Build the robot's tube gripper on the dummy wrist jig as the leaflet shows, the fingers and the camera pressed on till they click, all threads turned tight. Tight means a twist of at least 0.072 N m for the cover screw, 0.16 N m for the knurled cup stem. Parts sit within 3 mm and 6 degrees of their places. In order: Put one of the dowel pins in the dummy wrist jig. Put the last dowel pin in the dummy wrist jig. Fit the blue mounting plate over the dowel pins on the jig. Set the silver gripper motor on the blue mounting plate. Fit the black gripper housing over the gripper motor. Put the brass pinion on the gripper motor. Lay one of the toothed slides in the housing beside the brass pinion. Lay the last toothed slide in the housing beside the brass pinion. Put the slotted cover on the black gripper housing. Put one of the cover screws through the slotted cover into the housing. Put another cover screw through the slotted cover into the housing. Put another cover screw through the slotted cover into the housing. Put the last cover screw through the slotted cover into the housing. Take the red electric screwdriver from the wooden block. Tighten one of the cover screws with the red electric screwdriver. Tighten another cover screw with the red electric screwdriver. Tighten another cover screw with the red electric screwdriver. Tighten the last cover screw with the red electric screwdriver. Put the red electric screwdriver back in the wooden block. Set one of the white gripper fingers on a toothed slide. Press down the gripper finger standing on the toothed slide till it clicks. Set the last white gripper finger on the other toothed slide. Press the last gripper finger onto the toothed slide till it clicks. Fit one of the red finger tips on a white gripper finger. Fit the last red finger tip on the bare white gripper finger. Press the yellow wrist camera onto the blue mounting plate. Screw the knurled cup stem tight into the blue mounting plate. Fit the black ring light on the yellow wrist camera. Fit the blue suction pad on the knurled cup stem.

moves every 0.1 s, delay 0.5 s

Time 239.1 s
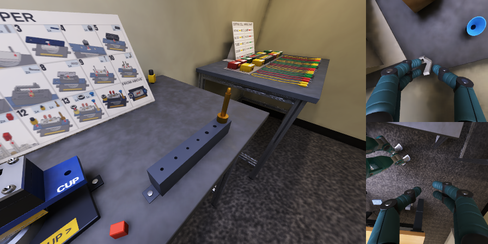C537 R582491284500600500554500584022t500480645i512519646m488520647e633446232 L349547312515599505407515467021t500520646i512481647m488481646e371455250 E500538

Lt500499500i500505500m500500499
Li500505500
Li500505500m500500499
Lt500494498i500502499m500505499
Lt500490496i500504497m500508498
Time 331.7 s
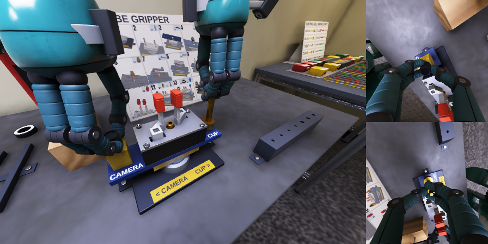C537 R512524304504600496517495401000t500494643i512503645m488504645e582472285 L475531283500600493507507599010t500514644i512486646m488486645e407443280 E500538

R502501497500556499500
R501501496500556499500
R501501496500555500500e506500498
R500501496501555500500
R499501496501556500500 Lt500475487m500523488
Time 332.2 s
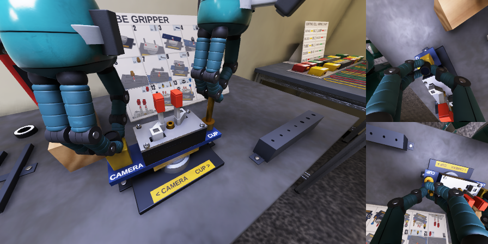C537 R514524304498600495422495438000t500494643i512503644m488504645e586474283 L475532283500600493507507599010t500514644i512486646m488486645e407443280 E500538

R498501496500556500500
R497501497500555500500
R496501498500556500500
R495501498500556500500
R495501499500556500500
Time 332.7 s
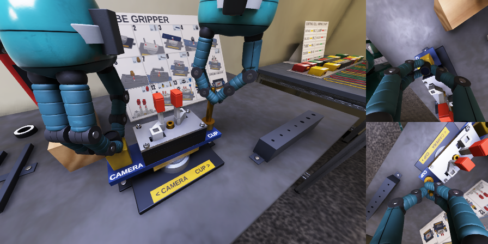C537 R514524302495600499408496538000t500494643i512503644m488504645e589474282 L475531283500600493507507599010t500514644i512486646m488486645e407443280 E500538

R495500500501556500500
R495500501501556500500e491501503
R495501502500555500500e490500503 L500500499
R495501503500555500500e492491504
R496500503501554500500e492490503
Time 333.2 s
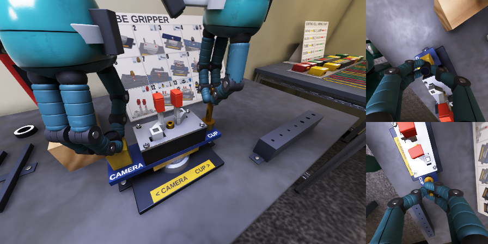C537 R513524301497600504488496599000t500494643i512503644m488504645e588477282 L475531283500600493507507599010t500514644i512486646m488486645e407443280 E500538

R497500503501549500500e493498502
R498500503501540500500
R499501502500523500500
hold
hold
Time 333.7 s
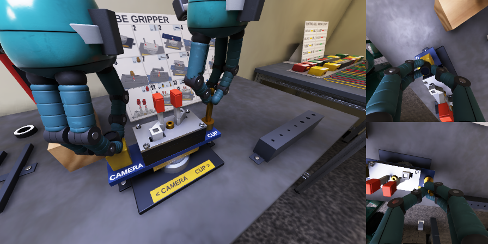C537 R511524301502600505581495559000t500494643i512503644m488504645e583476284 L475531282500600493507507599010t500514645i512487646m488486645e407443280 E500538

hold
hold
L500501500
hold
hold
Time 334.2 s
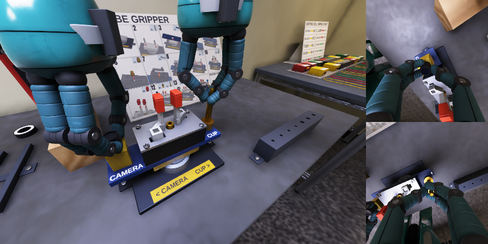C537 R510524302504600503599495515000t500494643i512503645m488505645e581476285 L475532282500600493507507599010t500514645i512487646m488486645e407443280 E500538

R500501500500498500500t500502499i500499500m500498499
R500501500500495500500t500497501i500504501m500502500
R500501499500486500500t500492502i500509502m500508501
R501501499500475500500t500491502i500511502m500509502
R502501498500461500500i500511502m500510502
R504501498500449500500i500511502m500511502
R505501499500444500500i500510502m500511502
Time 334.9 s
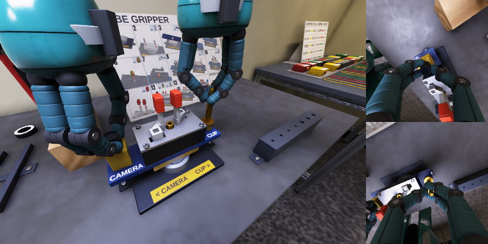C537 R510525302504600503598495517000t500494643i512503645m488505645e581476285 L475532282500600493507507599010t500514645i512487646m488486645e407443280 E500538

R506501500499444500500m500512503
R506500501499444500500i500507502m500512503e511494497
R505500501500443500500m500511503e510493497 L499501501
R504500501500443500500i500501500
R504500501499443500500i500496499m500497500
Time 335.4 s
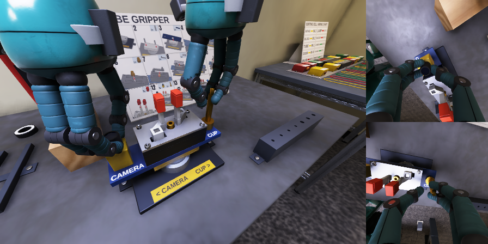C537 R511525301501600505565495576009t500485645i512512646m488509645e583475284 L476532282500600493507507599010t500514645i512487646m488487645e407443280 E500538

R504500502499443500500i500495499m500494499 L500501500
R503500503499444500500m500493499
R502500504499444500500
R501500503499443500500m500497499
R500500503500443500500m500498499
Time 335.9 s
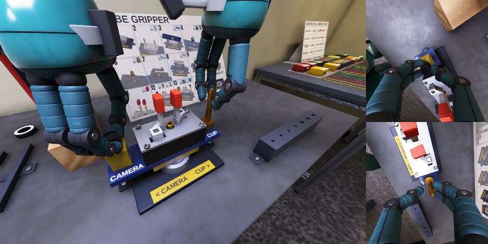C537 R513525301496600503465495593019t500485645i512519647m488521648e588473282 L475532282500600493507507599010t500514645i512487646m488487645e407443280 E500538

R500500503500443500500m500498499
R499500503499444500500
R498500504499444500500e493495503
R498500503500444500500e492495503
R497500502500444500500
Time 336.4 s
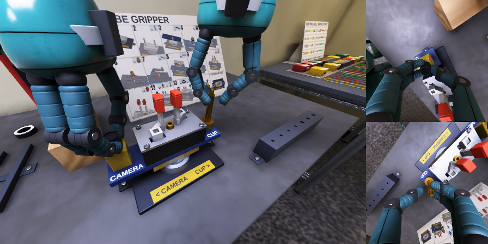C537 R514525302496600497401496513013t500485645i512515647m488515647e589473282 L475532282500600493507507599010t500514645i512487646m488487645e407443279 E500538

R497500502499444500500
R496500502499443500500
R496500500500443501500m500500501
R497500499500444501500m500501501
R497500499500444500500e496494502
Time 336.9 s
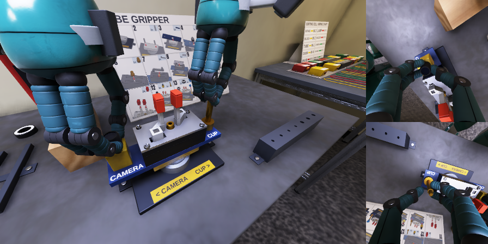C537 R514525304500600495441496419012t500485645i512515647m488513646e585471284 L475532282500600493507507599010t500514645i512487646m488487645e407443279 E500538

R496500498500445500500
R497500498499451500500
R498500498499460500500
R499500499500477500500
R500500500500492500500
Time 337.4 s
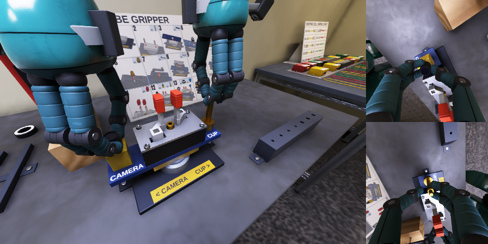C537 R512525304505600497543495410013t500485645i512515647m488514647e581471285 L475532282500600493507507599010t500514645i512487646m488487645e407443279 E500538

R500500500i500499500m500501499
hold
Rt500504500i500496500m500499500
R500500500500501500500t500505500i500495500m500501500
R500500500500502500500t500505500i500498500
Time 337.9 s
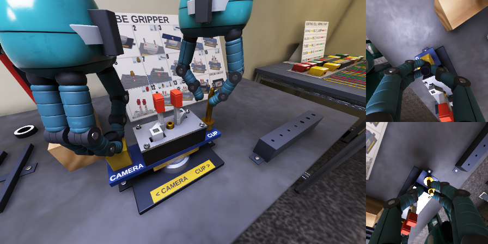C537 R511525303506600501591495459013t500485645i512515647m488514647e580469285 L475532282500600493507507599010t500514645i512487646m488487645e407443280 E500538

R500500501500503500500t500505500i500500499
R499500501500504500500t500505500
R499500500500505500500t500503500i500499500
R500500500501509500500t500502498i500495499m500497499
R501500501501521500500t500506497i500491498m500493498
R502500502500533500500t500508496i500490497m500491498
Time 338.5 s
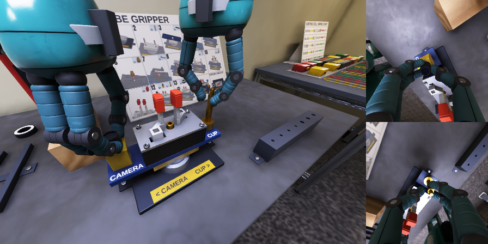C537 R511525303506600501591495458008t500489645i512513647m488515646e580469285 L475532282500600493507507599010t500514645i512487646m488487645e407443280 E500538

R502500502500544500500t500506497i500493497m500494498
R503500502500551500500i500494498e503500499
R504500502500554500500m500496499
R504500501501555500500
R504500499501555500500
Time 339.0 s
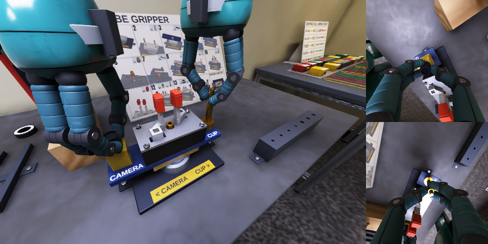C537 R511525304506600500581495441002t500494644i512511647m488514646e580469285 L475532282500600493507507599010t500514645i512487646m488487645e407443280 E500538

R504500499500555500500t500505498m500495498
R503500498500554499500
R502500497500555499500e507499498
R502500497500555500500
R502500496501555500500t500506497m500494498
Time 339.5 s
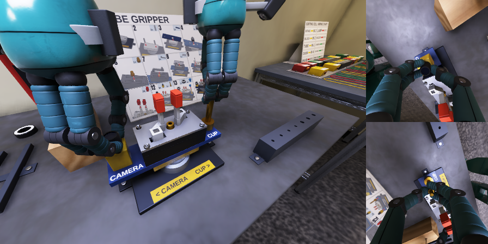C537 R513525305503600496499496400000t500495644i512507646m488513646e582471285 L475532282500600493507507599010t500514645i512487646m488487645e407443279 E500538

R500500496501555500500t500505498m500495498
R500500496500555500500t500506497m500494498
R499500496500555500500t500507497i500496498m500493498
R498500496500555500500t500508496m500492497
R497500497500554500500t500509496i500495498e500499500
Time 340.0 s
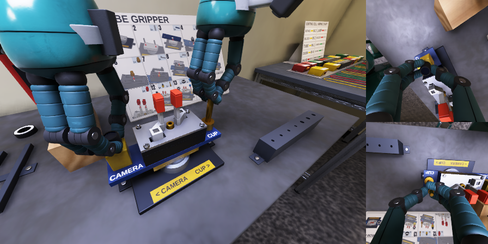C537 R514525303498600495413496451000t500495644i512506645m488512646e587472283 L475532282500600493507507599010t500514645i512487646m488487645e407443280 E500538

R497500497500554500500
R496500498500555500500
R495500499500555500500
R495500500501555500500
R495500500501555500500
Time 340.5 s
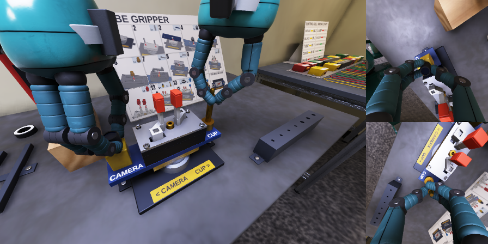C537 R514525301495600500414496551000t500495644i512505645m488512646e589473282 L475532282500600493507507599010t500514645i512487646m488487645e407443280 E500538

R496500501500554500500e492500503
R496500502500555500500
R497499503501555500500
R498499504501554500500t500507497i500496498m500493498
R499500504500548500500t500506497i500497498m500494498
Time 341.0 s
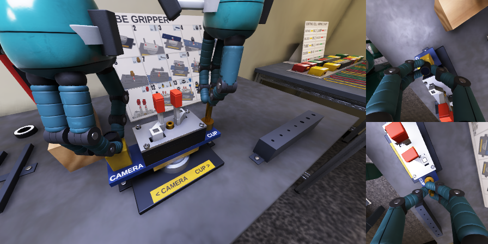C537 R512525301497600505501495600000t500496644i512505645m488512646e587474283 L475532282500600493507507599010t500514645i512487646m488487645e407443280 E500538

R499500503500539500500t500505498i500497499
R500500502501522500500i500498499m500495498
R500500501501507500500
R500500500500501500500i500497499
hold
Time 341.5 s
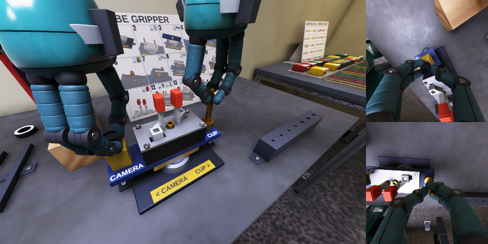C537 R511525302502600505587495550000t500496644i512505645m488512646e582475284 L475531282500600493507507599010t500514645i512487646m488487645e407443280 E500538

hold
R500500500500498500500t500502499i500500499m500496499
R500500500500495500500t500494501i500505501m500499500
R501500499500486500500t500490501i500508501m500502500
R501500498500474500500t500489501i500509501m500502500
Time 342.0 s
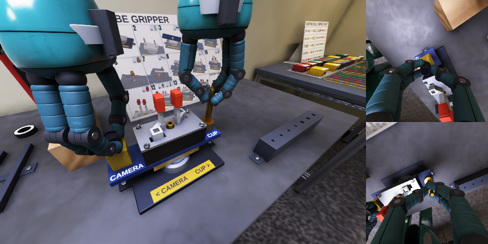C537 R510525302504600504599496515000t500496644i512505645m488512646e581477284 L475532282500600493507507599010t500514645i512487646m488487645e407443280 E500538

R502500497500460500500t500493501i500509502m500503501
R503499497500450500500i500509502e508493498
R504500498500445500500i500508502m500503501
R505500499500444500500i500507502m500504501
R505500500499444500500
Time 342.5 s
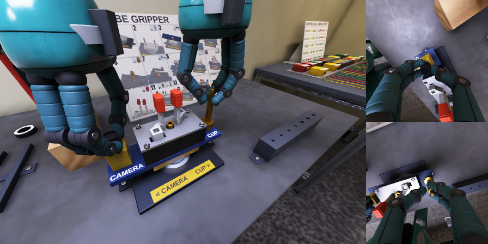C537 R510525302503600504595496531004t500489645i512508645m488512646e581476284 L475532282500600493507507599010t500514645i512487646m488487645e407443280 E500538

R504500501499443500500i500504501m500505502
R503500501500444500500i500500499
R503500501500443500500i500497499m500502500
R503500502499443500500i500496499
R503500503499444500500e503495500
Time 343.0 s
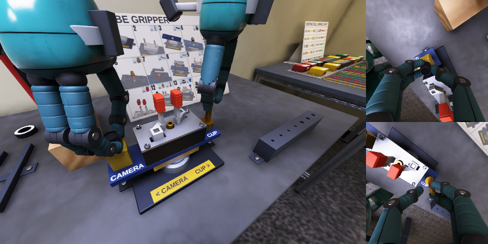C537 R512525300498600505528495596013t500484646i512517647m488513646e586474283 L475532282500600493507507599010t500514645i512487646m488487645e407443280 E500538

R502500503500444500500i500498500m500499500
R501500503500444500500
R501500504499444500500m500498500
R500500504499443500500m500497499
R499500503500443500500
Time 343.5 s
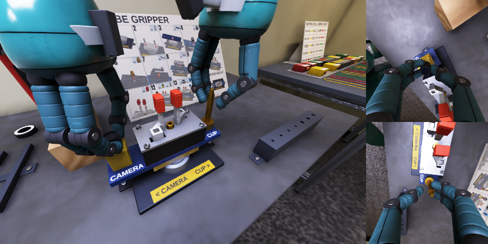C537 R514525301495600501428496570015t500484646i512516647m488517647e589474282 L475532282500600493507507599010t500514645i512487646m488487645e407443280 E500538

R499500503500444500500 Li500524488
R498500503500444500500
R497500503500444500500m500498500e491495503
R496500502499443500500
R496500501499443500500
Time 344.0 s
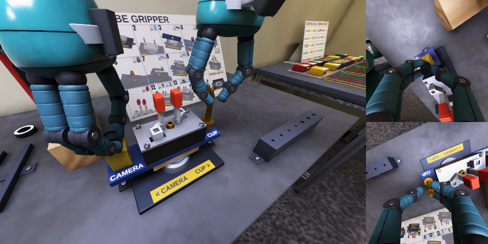C537 R514525303497600495405496470014t500484646i512515647m488515647e588472283 L475531282500600493507507599010t500514645i512487646m488487645e407443280 E500538

R496501500500444500500
R496500500500444500500m500501500
R497499499500443500500
R497500498500445501500e498495501
R497500498499451500500
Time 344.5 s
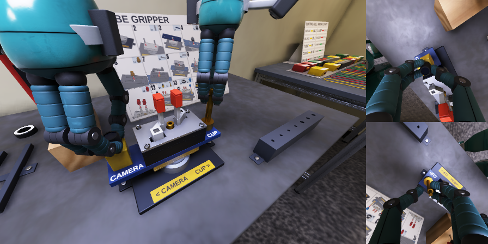C537 R513525304503600494481495402013t500484646i512515647m488513647e583471284 L475532282500600493507507599010t500514645i512487646m488487645e407443280 E500538

R498500498499460500500
R499500498500477500500
R500500499500492500500
hold
hold
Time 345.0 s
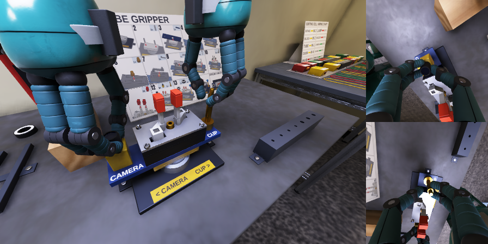C537 R511525304506600500576495435013t500484646i512515647m488514647e580469285 L475532282500600493507507599010t500514645i512487646m488487645e407443280 E500538

R499500501500502500500t500505500i500495500m500496500
R500500501500503500500t500506500m500495500
R500500500500503500500t500506500i500499500m500495500
R500500500500503501500t500506500m500494500
R499500501500505501500t500506499m500494499
